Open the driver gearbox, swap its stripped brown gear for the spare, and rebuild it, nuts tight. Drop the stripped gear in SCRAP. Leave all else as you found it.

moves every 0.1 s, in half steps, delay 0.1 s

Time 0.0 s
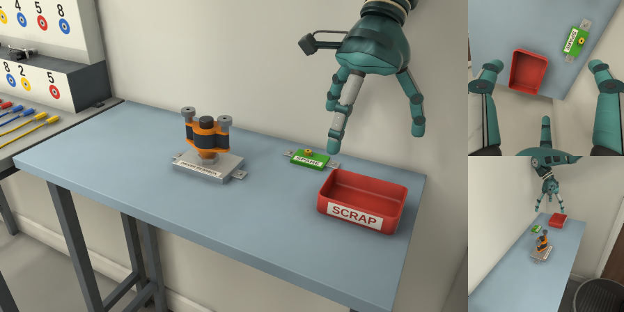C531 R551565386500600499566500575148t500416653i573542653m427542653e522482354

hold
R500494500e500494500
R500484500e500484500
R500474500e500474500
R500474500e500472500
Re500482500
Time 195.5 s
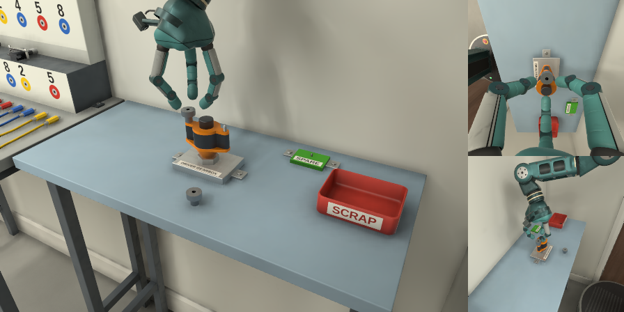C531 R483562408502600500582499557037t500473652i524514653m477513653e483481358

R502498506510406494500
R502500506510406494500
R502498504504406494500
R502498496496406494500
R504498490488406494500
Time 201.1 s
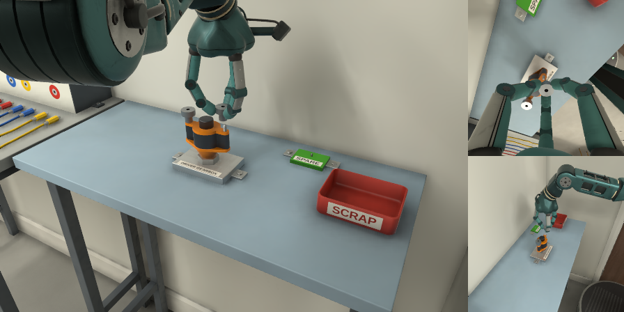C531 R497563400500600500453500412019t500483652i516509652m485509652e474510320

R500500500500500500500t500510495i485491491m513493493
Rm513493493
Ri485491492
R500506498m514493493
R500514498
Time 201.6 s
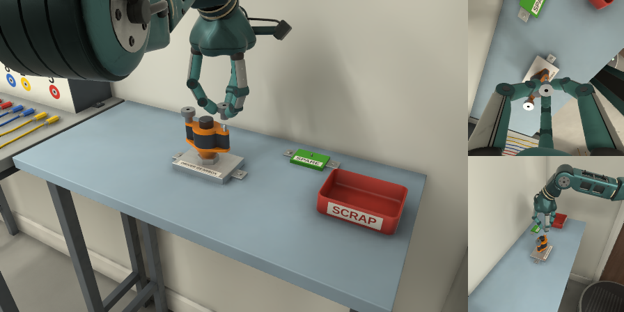C531 R498563400500600500454500411019t500482652i516509652m484509652e474510321

R500518498
R500516500
R500514500
R500512500
R500508500
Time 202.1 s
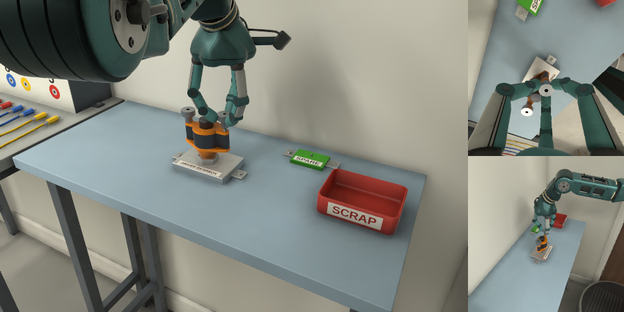C531 R498567400500600500453500412019t500482652i516509652m485509652e474510321

Rm514493493
R500500498i485491491m514493492
Ri485491492m514493493
Rm514494493
R500500498500514498500t500511495i484490491m515493492
R500500498500534500500t500512494i483490490m516492491
R500500498500564500500t500512495i484490491m515493492
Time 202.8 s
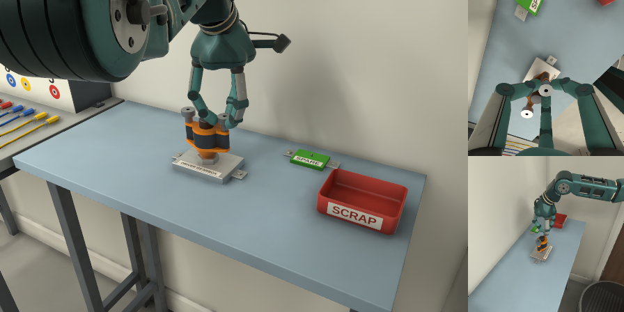C531 R498568400500600500450500413019t500482652i515509652m484509652e474510321

R500500498498592500500t500513494i482489489m517492491
R500500498498608502500t500515493i480488488m519490489
R500500498498614502500m519490489
R500500496498614502500i480488488m519490489
R500500496500614502500i480488488m519490489
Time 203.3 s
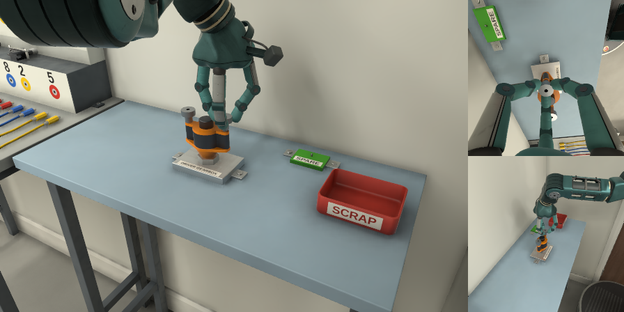C531 R498568400499600500403499475019t500482652i515509652m484509652e473506331

R500500496500614504500
R500500496500614504500
R498500496500614504500m520490489
R498500496500614504500m520490489
R498500496500614502500m520490489
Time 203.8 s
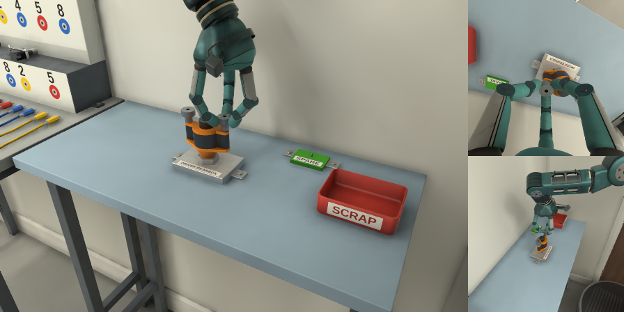C531 R498568400498600503429496570019t500483652i515509652m484509652e476494347

R498500498500614502500m520490489
R498500498500614502500m520490489
R498500498500614502500m520490489
R498500498500616500500i480488487m520490488
R498500500500614500500m520490488
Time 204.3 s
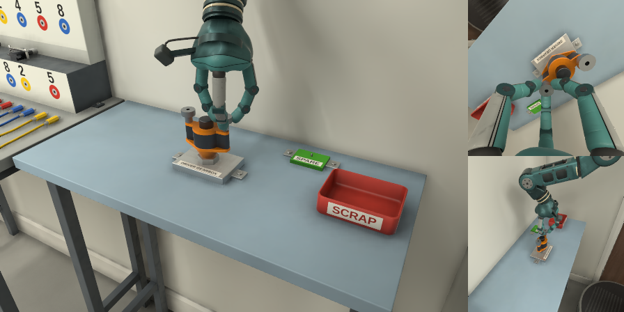C531 R498568400501600504524495597019t500483652i516509652m484509652e485483356

R500500500502614502500m520490488
R500500500502614502500m520490489
R500500500502614500500m520491489
R500500500502614500500m520491489
R500500500502614500500m520491489
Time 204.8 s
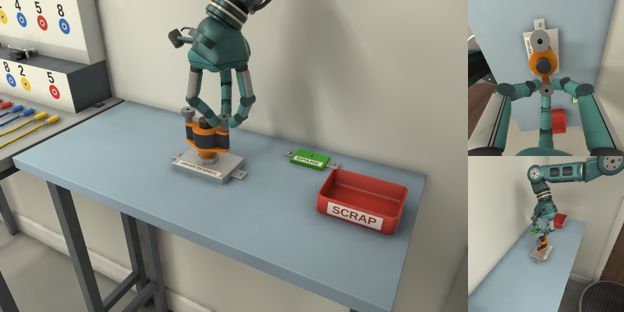C531 R498568400504600501595496530019t500483652i516509652m485509652e489493346

R502500500502614500500m519491489
R502500500502616498500m519491489
R502500500502616498500m519491489
R502500500502616498500m519491489
R502500498502614498500m519491489
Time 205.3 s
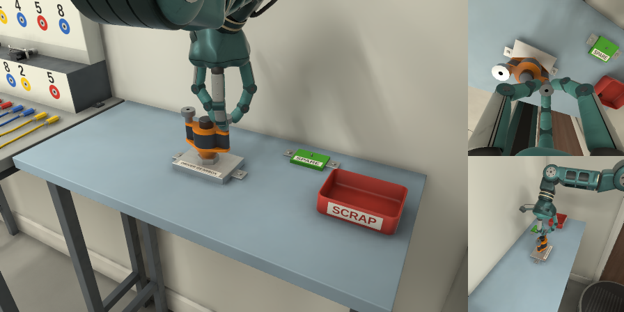C531 R497568400503600496575495434019t500483652i516509652m485509652e483504330

R502500498502608498500m519491489
R502500498502598498500m519492490
R502500498502568498500m519492489
Rm519492490
Rm520492490
